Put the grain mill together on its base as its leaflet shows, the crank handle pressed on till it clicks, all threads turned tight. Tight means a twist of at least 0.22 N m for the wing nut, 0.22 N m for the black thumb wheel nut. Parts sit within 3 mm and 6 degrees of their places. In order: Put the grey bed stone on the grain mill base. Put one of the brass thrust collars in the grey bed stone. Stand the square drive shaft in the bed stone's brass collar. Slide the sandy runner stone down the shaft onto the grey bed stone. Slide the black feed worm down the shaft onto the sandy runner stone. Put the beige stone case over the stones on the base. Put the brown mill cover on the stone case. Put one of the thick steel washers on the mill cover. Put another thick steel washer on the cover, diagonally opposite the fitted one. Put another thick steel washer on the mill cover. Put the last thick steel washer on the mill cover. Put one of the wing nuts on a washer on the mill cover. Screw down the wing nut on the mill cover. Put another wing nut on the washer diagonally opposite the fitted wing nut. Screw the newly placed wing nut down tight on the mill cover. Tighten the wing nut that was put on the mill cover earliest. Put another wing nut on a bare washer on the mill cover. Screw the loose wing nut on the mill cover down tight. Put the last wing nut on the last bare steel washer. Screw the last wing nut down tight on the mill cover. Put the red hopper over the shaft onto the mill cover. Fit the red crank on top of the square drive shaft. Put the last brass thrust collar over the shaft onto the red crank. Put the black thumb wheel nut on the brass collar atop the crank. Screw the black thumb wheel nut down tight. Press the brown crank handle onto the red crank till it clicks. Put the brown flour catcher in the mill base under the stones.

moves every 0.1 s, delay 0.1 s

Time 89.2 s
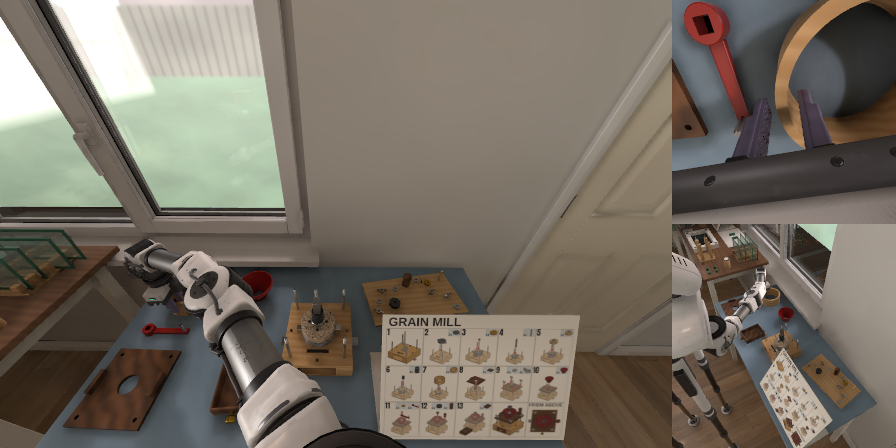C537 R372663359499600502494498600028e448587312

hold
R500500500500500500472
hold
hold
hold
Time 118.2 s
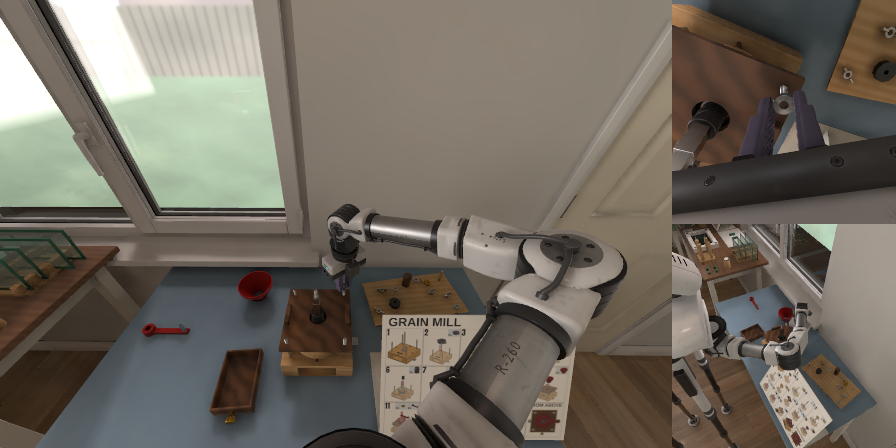C537 R506634354500600501582499557020e572552297

hold
hold
R500502500
R500505500
R500506500
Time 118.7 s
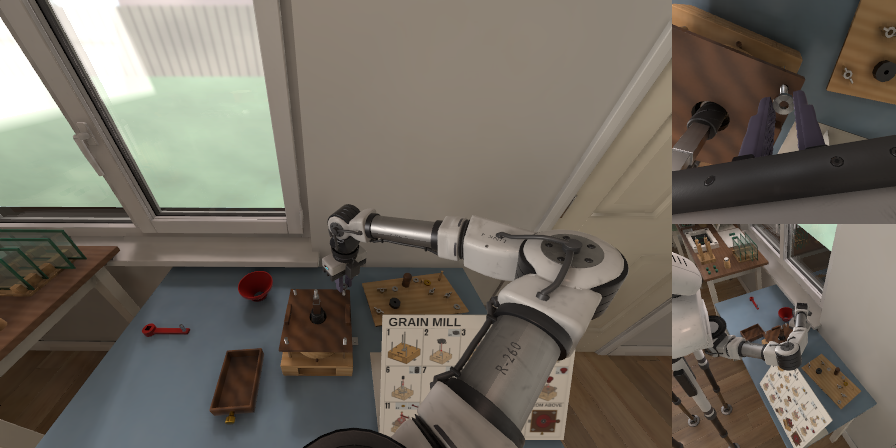C537 R507634354500600501582499557020e572553297

R500506501
R500506500
R500506500
R500506500
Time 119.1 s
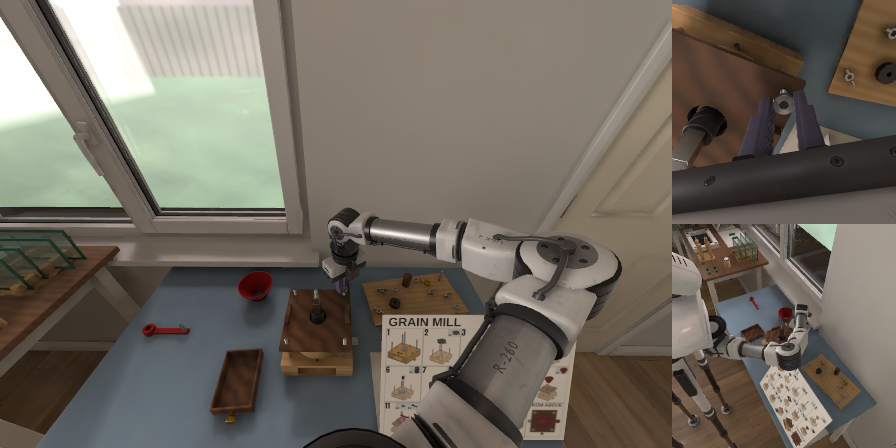C537 R506637354500600501582499557020e572554297

R500506500
R500506500
R500506500
R500506500
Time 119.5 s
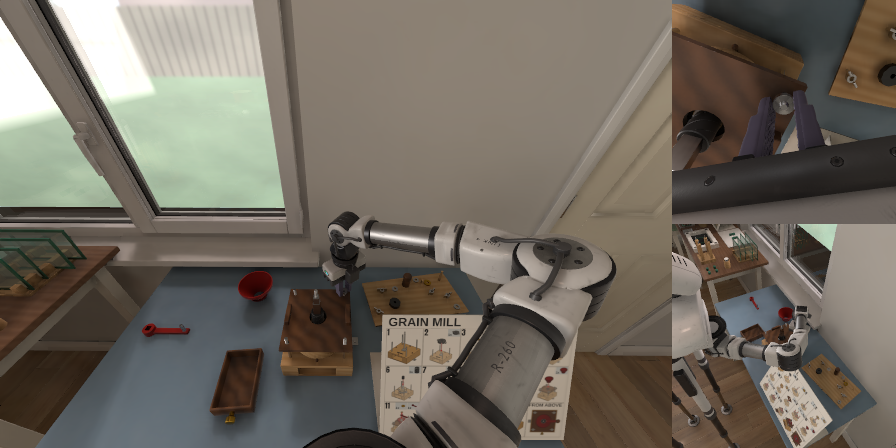C537 R507639354500600501582499557020e572555298

R500506500
R500506500
R500505500
R500503500
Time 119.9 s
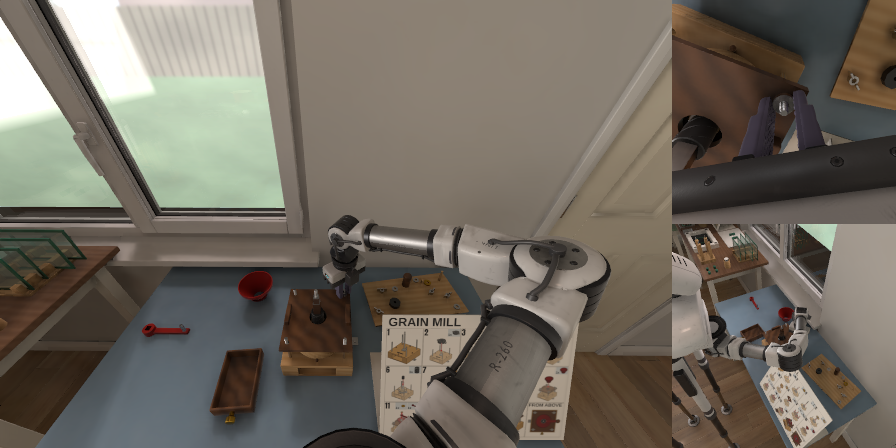C537 R507642354500600501582499557020e572556298

hold
hold
R500501500500500500510
R500501500500500500509
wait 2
